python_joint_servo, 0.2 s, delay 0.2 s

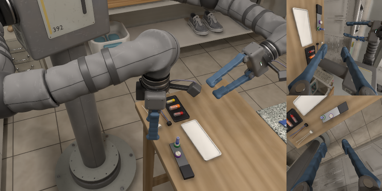R joints 85 14 -77 83 -141 127 -27, 549 -7 156, -1 0 -100, 77 -64 0, 48. L joints 78 46 -76 63 -77 112 -43, 578 217 193, -26 -83 -50, -26 -44 86, 44. Camera 869 -301 695, -56 45 -70, 63 78 0
right.servo_j([1.485, 0.240, -1.338, 1.457, -2.463, 2.219, -0.471])
right.gripper.move(0.048)
left.servo_j([1.362, 0.800, -1.319, 1.093, -1.341, 1.960, -0.751])
left.gripper.move(0.044)

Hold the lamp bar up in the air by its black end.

right.servo_j([1.455, 0.169, -1.344, 1.293, -2.487, 2.161, -0.184])
